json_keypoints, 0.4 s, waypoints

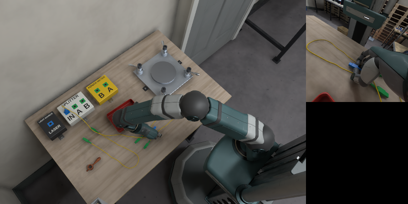R 412 216 -4, 6 -36 -93, -99 -17 0, 1, tips 18 35 105, 21 57 107, 7 43 72. Base. Camera 177 547 1199, 26 -33 -91, -70 -72 6
{"arm": {"points": [404.6, 259.8, 107.2, 422.5, 217.8, -4.2, 402.2, 214.4, -4.3], "thumb": [17.7, 34.5, 105.2], "index": [20.9, 57.0, 106.5], "middle": [6.5, 43.2, 71.8]}, "base": [0.0, 0.0, 0.000]}

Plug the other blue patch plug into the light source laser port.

{"arm": {"points": [404.4, 259.8, 145.6, 422.1, 217.7, 34.2, 402.4, 214.4, 34.1], "thumb": [18.7, 40.7, 102.2], "index": [20.0, 50.0, 103.7], "middle": [6.6, 43.2, 67.1]}}
